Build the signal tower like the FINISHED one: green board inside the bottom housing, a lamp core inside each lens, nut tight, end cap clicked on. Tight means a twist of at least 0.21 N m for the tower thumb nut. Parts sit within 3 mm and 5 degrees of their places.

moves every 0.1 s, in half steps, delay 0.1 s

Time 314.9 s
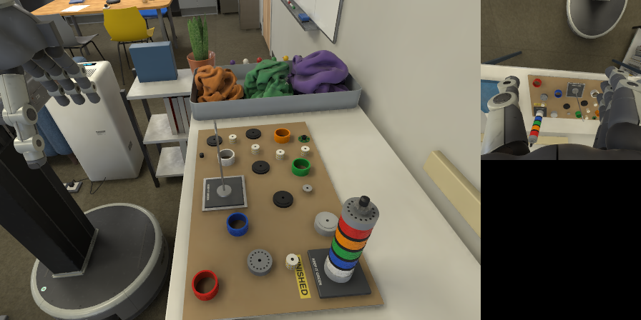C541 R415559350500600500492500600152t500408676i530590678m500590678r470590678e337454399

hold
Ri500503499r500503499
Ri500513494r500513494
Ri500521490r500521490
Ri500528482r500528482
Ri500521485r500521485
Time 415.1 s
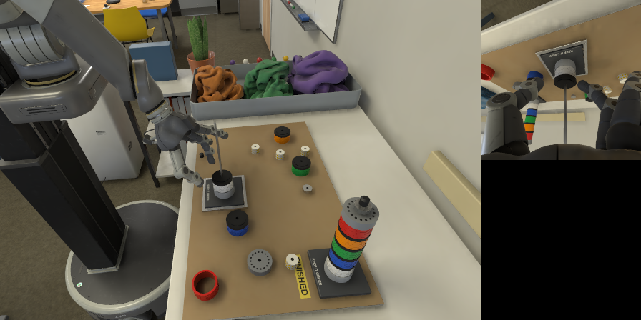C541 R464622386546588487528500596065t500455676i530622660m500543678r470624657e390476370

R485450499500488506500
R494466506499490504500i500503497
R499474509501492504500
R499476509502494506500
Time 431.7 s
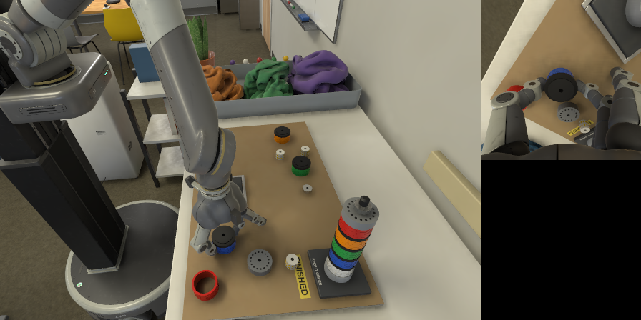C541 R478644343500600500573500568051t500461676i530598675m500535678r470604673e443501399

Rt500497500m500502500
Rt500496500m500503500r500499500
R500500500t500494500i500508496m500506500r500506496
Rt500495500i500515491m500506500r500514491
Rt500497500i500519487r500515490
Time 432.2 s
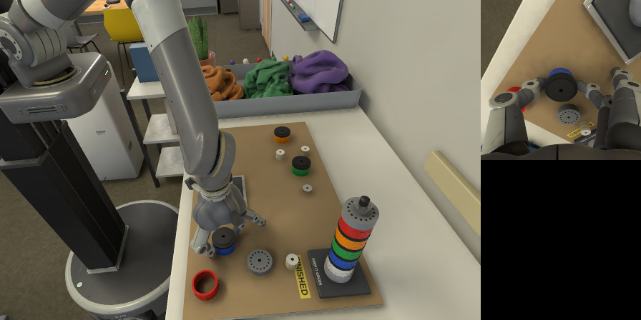C541 R478644343500600500573500568058t500458676i530599675m500539678r470603673e443501399

Ri500516488m500502500r500513490
R500486500i500512491r500510492
R500468500i500508493r500507494
R498456501i500505496
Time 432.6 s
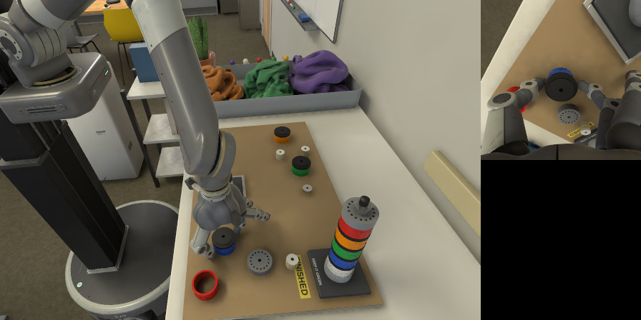C541 R478642343500600500573500568064t500455676i530621660m500543678r470621660e442499399

R500456500t500498500i500502498m500501500r500502498
R498470501492502494500i500504496m500502500e490472522
R496488501483504487500i500503497
R497498503477504480500i500503497r500503497
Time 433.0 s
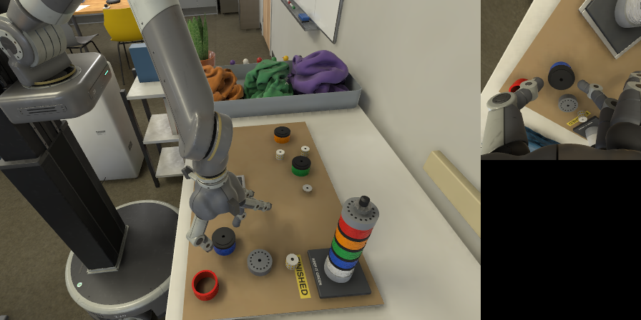C541 R478635343502600497574500568066t500454676i530622659m500543678r470622659e440494402

R495500504473504477500i500504496
R495502504473506477500
R496502508474506479500
R496502508474506479500
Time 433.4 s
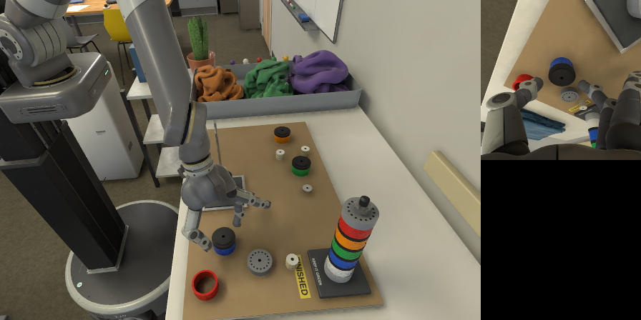C541 R478635343520595476577500564068t500454676i530622659m500544678r470622659e432485401

R497500505474504479500e453486434
R498498501480502484500
hold
R503500501
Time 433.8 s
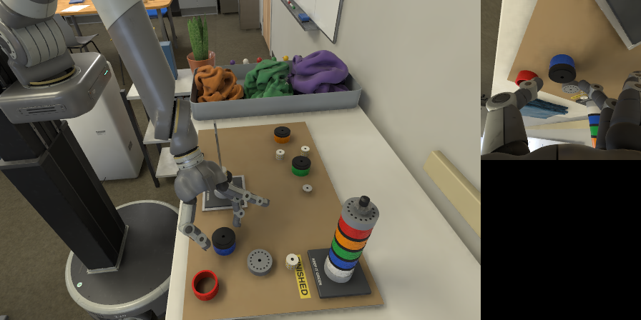C541 R477635344530587461579500562068t500454676i530622659m500544678r470622659e426483392

hold
hold
hold
R500516500
R500532500
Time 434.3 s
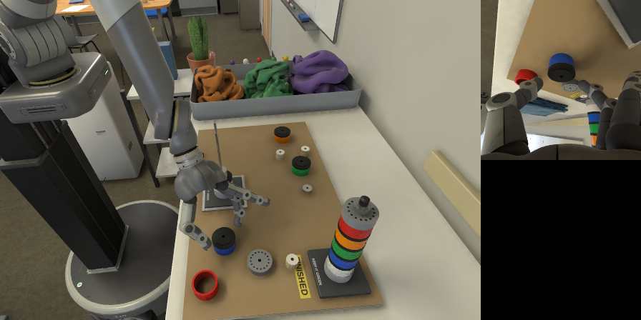C541 R478635344531587461579500562068t500454676i530622659m500544678r470622659e426483391

R502536499e508528472
R502532499t500504500i500503497m500496500r500503497
R498528501i500502498m500495499r500502498
R501522502499500498500i500503497m500497500r500503497
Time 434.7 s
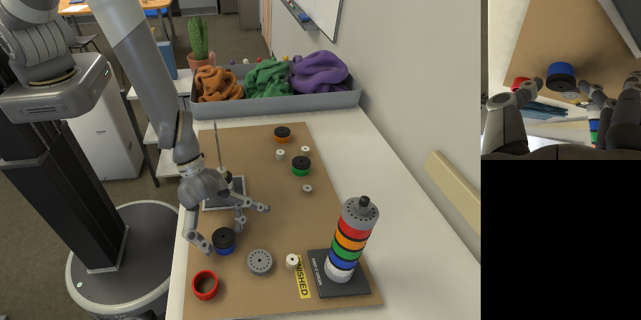C541 R478643344530587461579500562065t500455676i530622660m500543678r470622660e428490385

Rt500505499i500503498m500494499r500502498
Rt500510498i500499500m500486498r500499501
Rt500501500i500504496m500500501r500505496
Rt500500501i500503497m500501501r500504496
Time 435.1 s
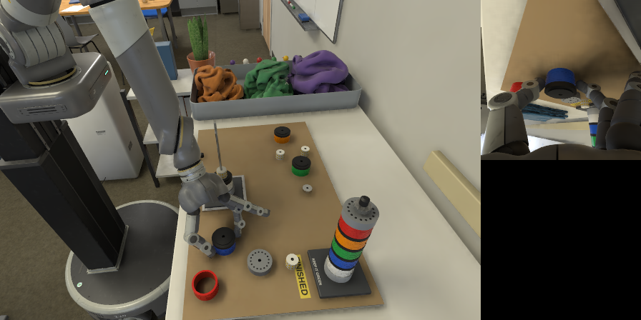C541 R478645344531586460579500562052t500460675i530621660m500536677r470620661e428491384

Rt500504500i500502499m500494499r500503497
Rt500510498i500494505m500484496r500498502
Rt500515497m500478494r500494505
Ri500493506r500492506
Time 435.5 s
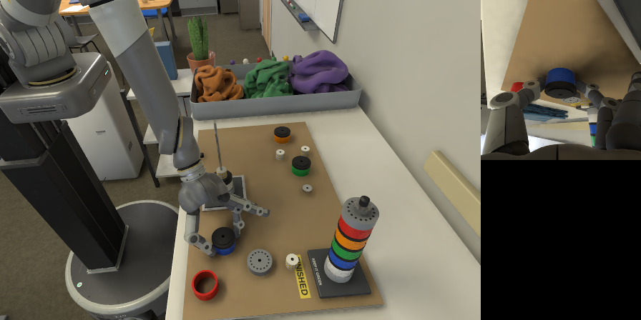C541 R478645344531586461579500562052t500460676i530623658m500535678r470620661e428491384

Rt500515497i500492506m500480495r500491506
Ri500492506r500493505
Rt500514497i500492506r500492505
Ri500492505r500492505
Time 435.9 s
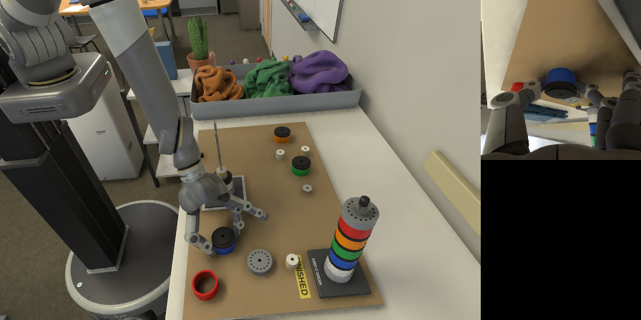C541 R478645344531586461579500562050t500462676i530612667m500535677r470611668e428491384

R500498500i500492505m500479495
R500482500r500494503
R501462502i500492505r500495503
R508440510500496500500i500493504r500495502
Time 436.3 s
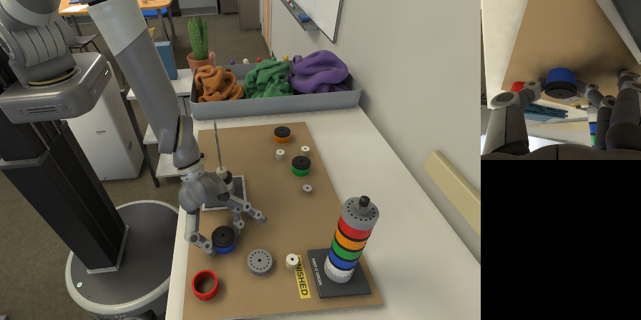C541 R478642344531586461579500562050t500462676i530605671m500535678r470602673e427488387

R515424520500492500500r500496502
R521414525502490499500
R524410528502490499500i500498501r500497501
R524408528502490499500
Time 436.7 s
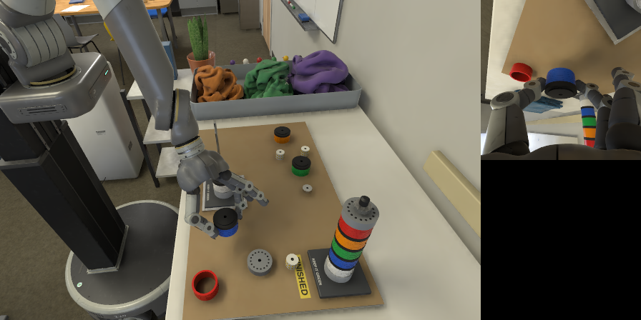C541 R481625348534587463575499566050t500462676i530600675m500535678r470598675e421475400

R525408530502488499500
R520410534500488500500
R515412537500488500500
R505414547502488499500
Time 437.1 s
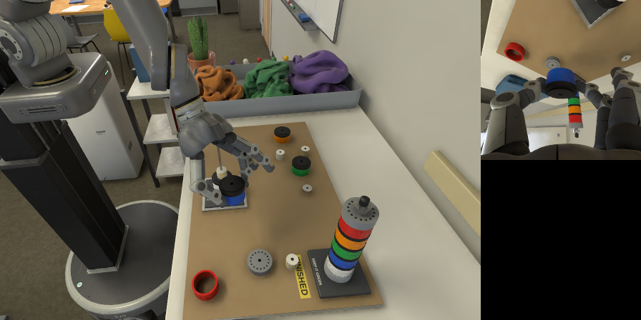C541 R486607354538587467569498572050t500462676i530599675m500535678r470595676e415466413

R494418552502488499500
R484426558502490499500
R477432563502490499500e422464543
R473442566500490500500e416468526
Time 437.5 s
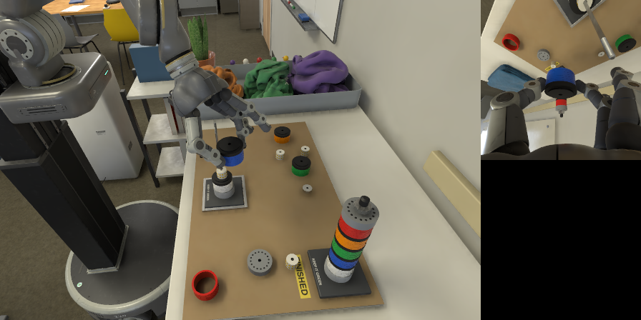C541 R485589366541587472562496578050t500462676i530599675m500535678r470595676e402458428

R470452563500492500500e414474514
R472472562500492500500
R475496559502490499500
R483518544502492499500
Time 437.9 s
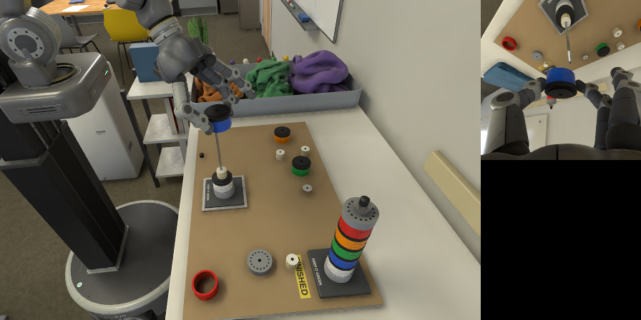C541 R478578382544586476555495583050t500462676i530599675m500535678r470595676e381451431

R490532520
R498536507
R501532502
R500520500
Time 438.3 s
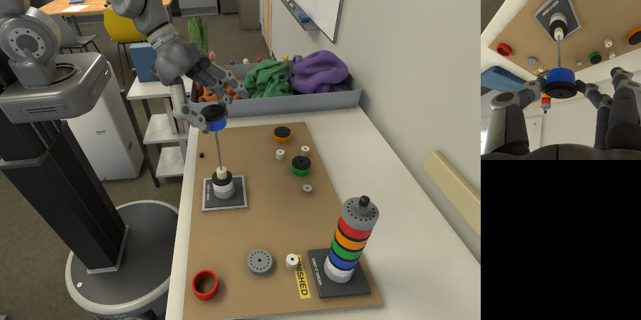C541 R476584387545586477553494584050t500462676i530599675m500535678r470595676e384452431

R498508501
R498502501500498500500
R500500500
hold
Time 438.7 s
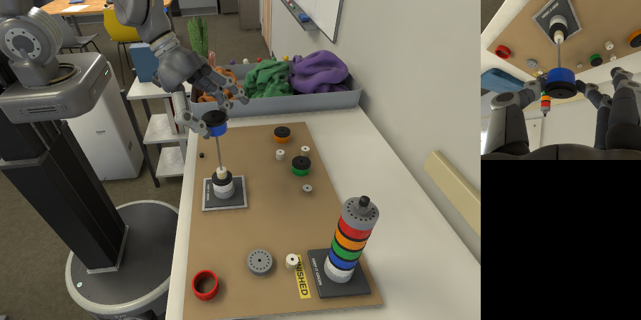C541 R476587387545586478553494585050t500462676i530599675m500535678r470595676e387452430

hold
R501500497
R503502495
R503504495
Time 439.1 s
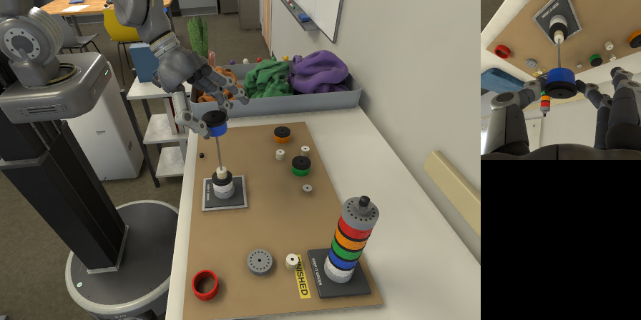C541 R476587386545586478553494585050t500462676i530599675m500535678r470595676e387453430

R499504498
R498504501
R500506500
R500510500
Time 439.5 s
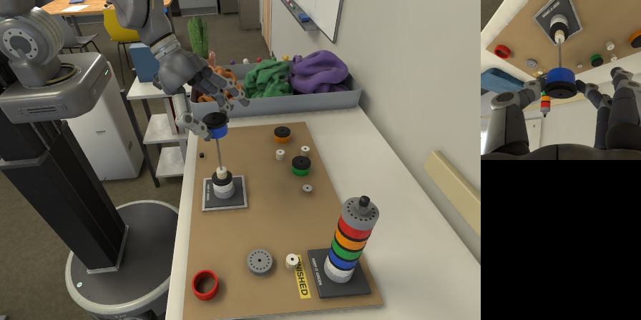C541 R476588386545586478553494585050t500462676i530599675m500535678r470595676e388453429

R500510500
R500506500
hold
hold
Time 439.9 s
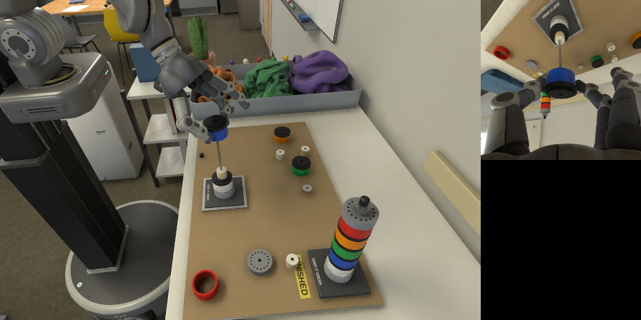C541 R476590386545586478553494585050t500462676i530599675m500535678r470595676e389453428

R500514500
R497530499
R499538498
R500542500498500501500
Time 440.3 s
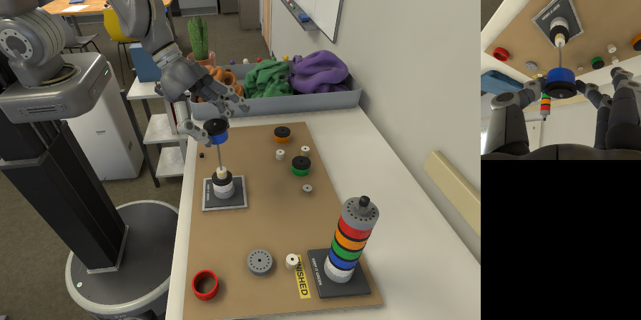C541 R476595386545586478553495585050t500462676i530599675m500535678r470595676e394455425

R499556503495500504500
R502572506491500505500
R503580503
R500584500
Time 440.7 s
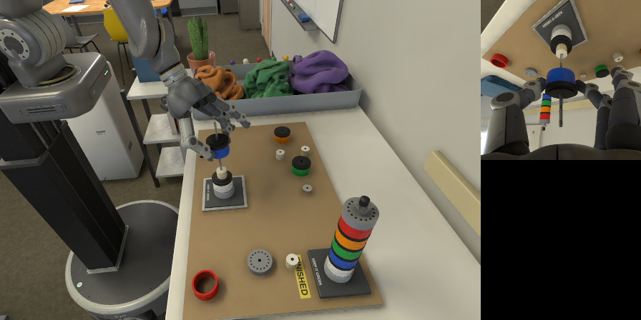C541 R476606386543587474553499585050t500462676i530599675m500535678r470595676e405459425

R497578499
R498568501500500500500t500510498i500499500m500484497r500499500
R501546502t500504499m500495499r500499500
R500526500t500499500i500501500m500501500r500501500
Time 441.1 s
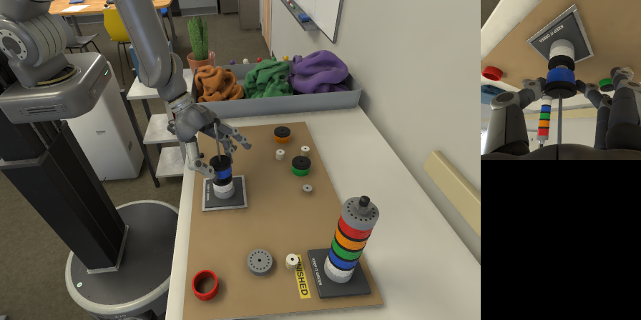C541 R476625386542587473553500585050t500462676i530598675m500535678r470595676e423471419

R497512499t500498500i500501500m500502500r500501500
Rt500496500m500502500
Rt500495500m500503500
Rt500494500i500512492m500506500r500514492
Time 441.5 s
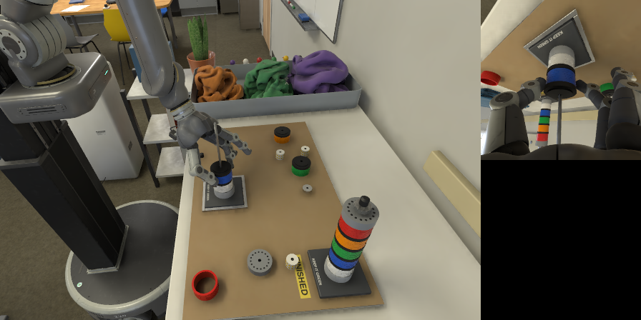C541 R476627386542587473553500585055t500459676i530599675m500538678r470596676e424472418

Rt500496500i500514491m500505500r500519489
Ri500516490r500523486
R495496504i500516489r500517488
R479488513i500512491r500511491
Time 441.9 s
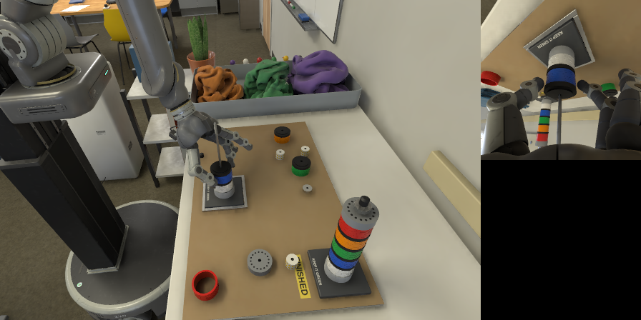C541 R476627386542587473553500585064t500455676i530612667m500542678r470613666e424472418

R471474520t500506500i500508493m500494500r500506495
R480446517t500512500m500488500
R499426504500498500500m500488500
R526420483t500502500i500501499m500496499r500503497
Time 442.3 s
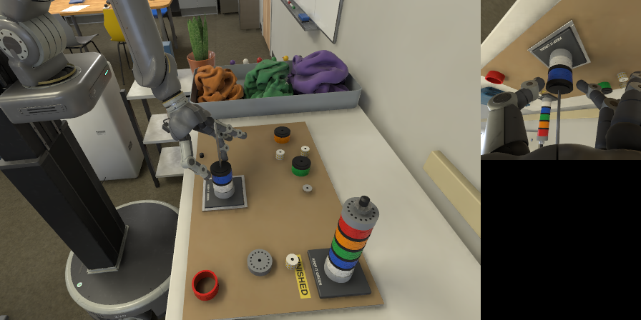C541 R472618390543586474553500585052t500461676i530624658m500536678r470622659e412463423

R549420463t500501500m500499500r500502498
R561424455t500502500m500497500
R563434448t500508499i500496503m500488498r500500499
R565454436500498500500t500501500i500498502m500499500r500501499
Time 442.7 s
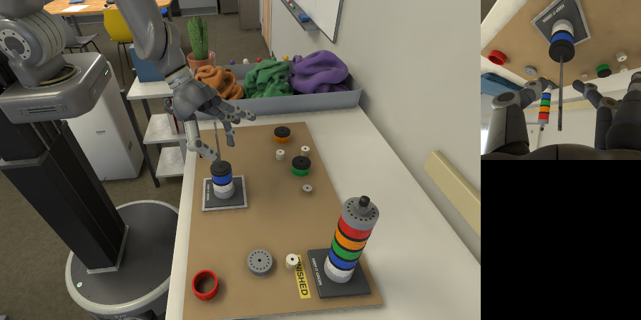C541 R482601382543587474552500585044t500464676i530624657m500532678r470622660e405459426

R566476425t500502500i500501499m500497500r500503497
R563504418m500504501r500503497
R558528420500498500500r500505496
R553546424i500503497
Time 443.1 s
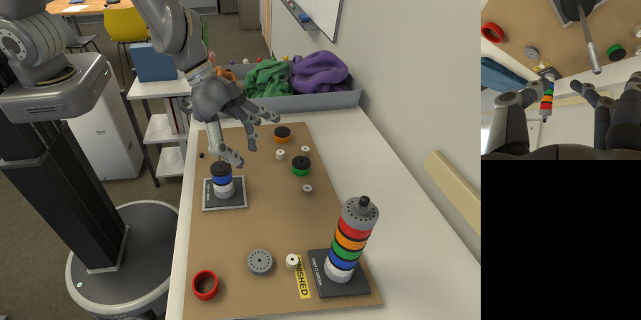C541 R497598365542587475551500586038t500467676i530622659m500528678r470619662e413465414

R547556425499498498500
R542564429r500505496
R538570430
R537574433r500502498
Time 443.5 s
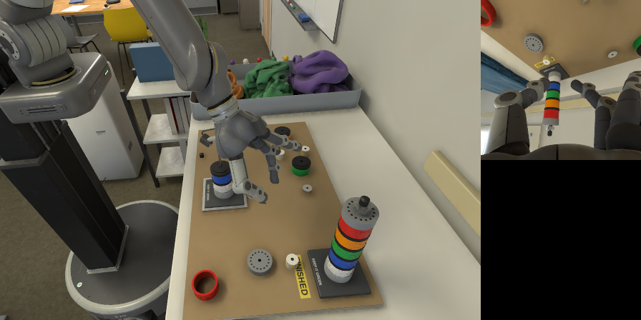C541 R506609351543587475550500586039t500467676i530622659m500530678r470623659e421474402

R534576436499498498500
R530578439
R528572444
R522556457
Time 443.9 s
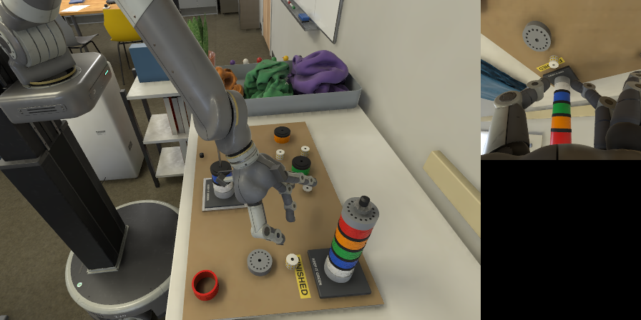C541 R514626336543587476550500587039t500467676i530622659m500530678r470625657e430490387

R512538473e515540480
R505518490
hold
R501500502
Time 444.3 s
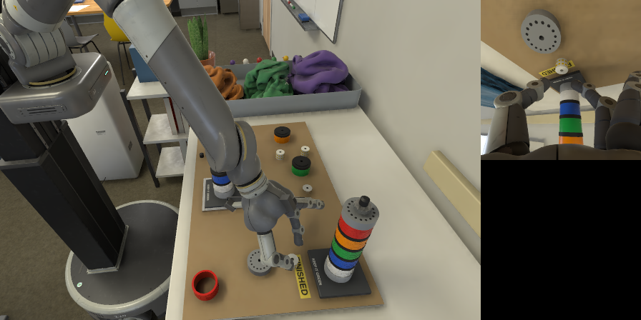C541 R517635329543587476550500587039t500467676i530622659m500530678r470625657e433500382

hold
hold
R500500500
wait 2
R500516500
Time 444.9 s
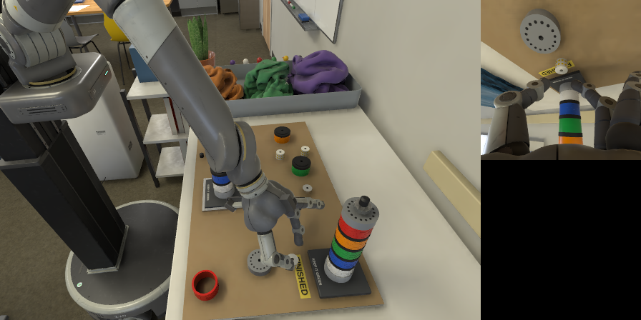C541 R517635329543587475550500587039t500467676i530622659m500530678r470625657e433500382

R498530501
R500536500
R500532500t500504500i500503498m500497500
R498528501t500502500i500502498r500499501
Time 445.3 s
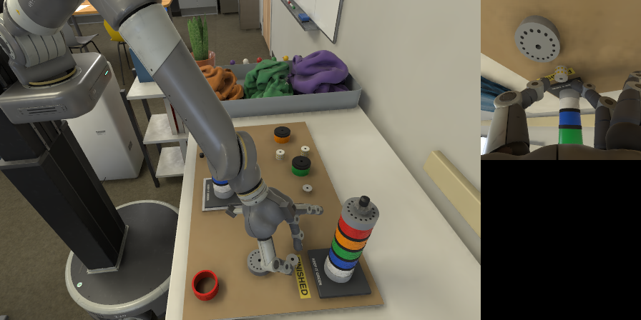C541 R517641329543587476550500587039t500467676i530622659m500530678r470625657e434504380

R498522501t500506499i500499501m500490498r500495504
Rt500501500i500501499m500498500r500499500
Rt500506499i500497502m500492498r500497502
R501500502t500500501i500501499m500503501r500503497
